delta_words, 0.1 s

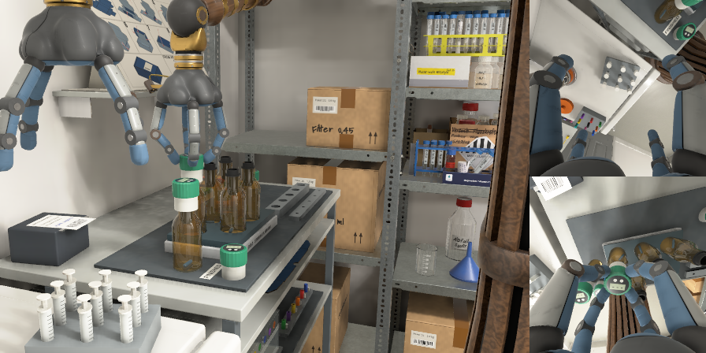R -154 185 1023, 0 100 0, 97 0 25, 44, tips 0 -32 178, 32 1 178, 0 32 178, -32 -1 177. L -254 107 668, 0 100 0, 50 0 87, 195, tips 0 110 179, 110 0 179, 0 -110 179, -110 0 179. Base. Camera 398, 0 22 98, 100 -1 0

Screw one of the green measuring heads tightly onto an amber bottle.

R right 1 down 2 cw 11 close 14t500518491i473499486m501474486r525501487 L right 0 B500500500
